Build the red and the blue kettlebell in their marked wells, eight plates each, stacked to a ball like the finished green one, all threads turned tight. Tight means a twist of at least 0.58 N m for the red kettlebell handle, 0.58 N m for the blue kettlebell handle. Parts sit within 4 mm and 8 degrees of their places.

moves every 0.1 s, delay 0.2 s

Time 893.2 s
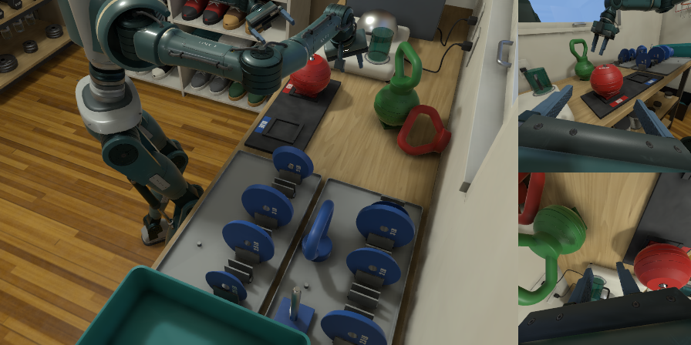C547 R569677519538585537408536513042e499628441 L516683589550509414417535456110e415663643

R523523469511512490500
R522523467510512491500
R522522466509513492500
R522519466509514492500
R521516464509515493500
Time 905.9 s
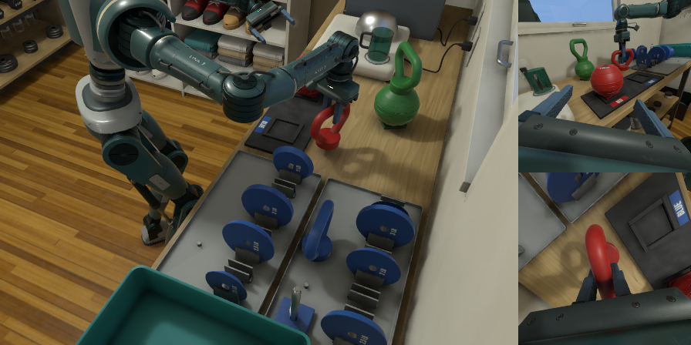C547 R547683479499600501433498574024e491630429 L516683589550509414417535456110e415663643

R476467539514509511500
R477469549511511512500
R481471554509512512500
R488472555505513511500
R493474555502514509500e519494533
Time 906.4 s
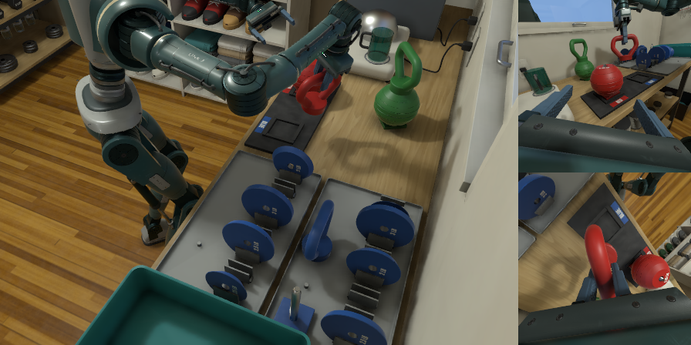C547 R537666498482595524449470580025e495629434 L516683589550509414417535456110e415663643

R497475555498515506500e520489539
R500477554494515503500e519486544
R503479553490514500500e517484551 Le499500500
R506482550488513497500e514479556
R508487545487512494500
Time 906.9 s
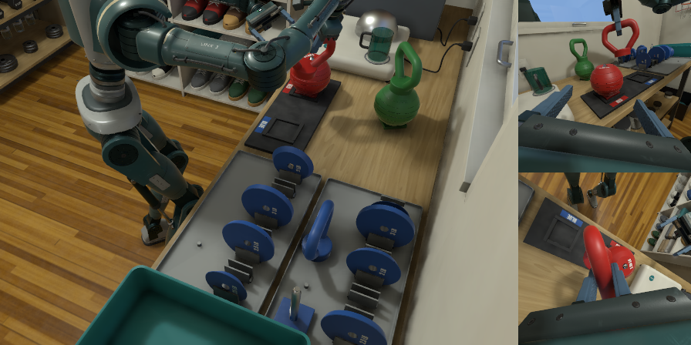C547 R535656527478594526476469592025e505624457 L516683589550509414417535456110e415663643

R509491538487511491500
R508498525487509489500
R506502513488507489500
R504501503492504492500
hold
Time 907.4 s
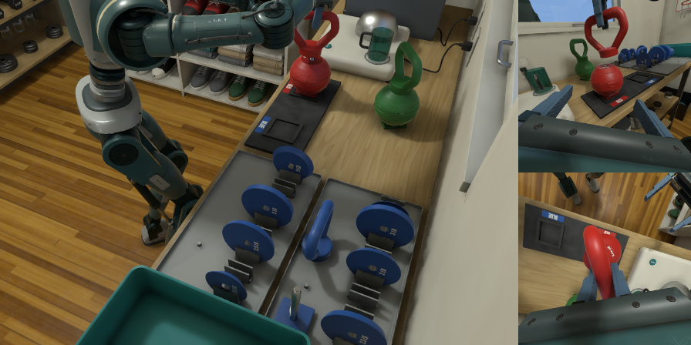C547 R539654547496600505492495600024e507617480 L516684589550509414417535455110e415663642

hold
hold
hold
R499495500499500500500
R499496500501500500500
